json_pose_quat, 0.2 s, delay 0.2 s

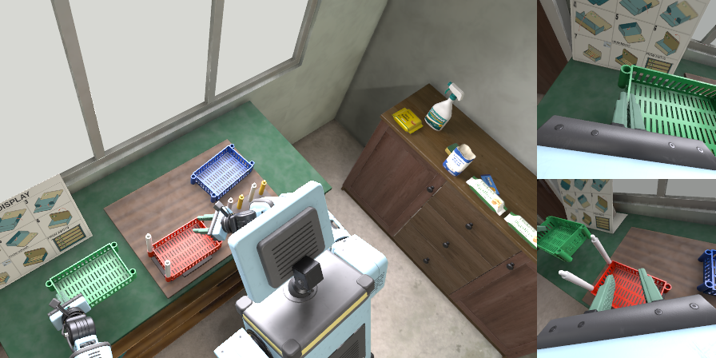R 531 49 1031, 64 46 -61, 59 -81 1, 42. L 609 544 960, 83 -1 -56, -1 -100 1, 2. Base. Camera -17 516 2545, 31 -44 -84, -64 -75 16
{"right": {"position": [0.531, 0.049, 1.031], "rotation": [0.134, -0.852, -0.279, -0.421], "gripper": 0.042}, "left": {"position": [0.609, 0.544, 0.960], "rotation": [0.006, 0.884, -0.003, 0.468], "gripper": 0.002}, "base": [0.000, 0.000, 0.000]}

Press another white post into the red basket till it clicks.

{"right": {"position": [0.555, -0.051, 1.016], "rotation": [0.115, -0.862, -0.227, -0.438]}, "left": {"position": [0.608, 0.544, 0.960], "rotation": [0.007, 0.884, -0.002, 0.468], "gripper": 0.000}}
